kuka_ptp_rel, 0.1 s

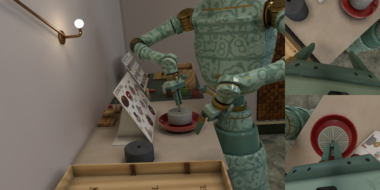R joints 65 51 -96 129 80 -80 14, 303 -150 137, 0 20 -98, 100 1 0, 10. L joints 65 36 -80 81 116 -76 -48, 482 127 139, -12 -47 -87, -97 26 -1, 110. Torso joints 366. Base. Camera 1345 654 603, -67 -68 -30, -69 72 -10

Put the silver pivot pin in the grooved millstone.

R: PTP_REL {A1 -0.66, A2 -0.23, A3 -0.15, A4 -0.63, A5 -0.86, A6 0.55, A7 -0.34}
R: GRIP(0.0)
